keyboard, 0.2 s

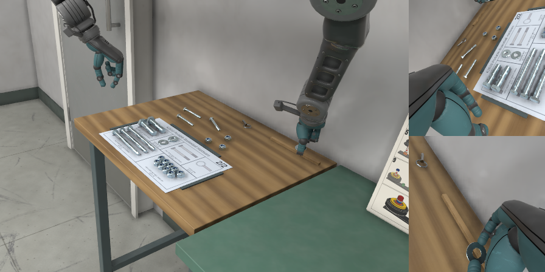R 294 532 970, 0 100 0, 35 0 94, 13, tips 17 26 107, 18 65 108, 7 43 67, -10 40 59. L -265 439 1163, -10 100 -1, -99 -10 -6, 4, tips 15 -33 124, 16 -61 126, 6 -44 74, -10 -40 66. Base. Camera 568, 3 46 89, 100 -5 0

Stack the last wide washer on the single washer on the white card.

R> a44 w7 q2 x13
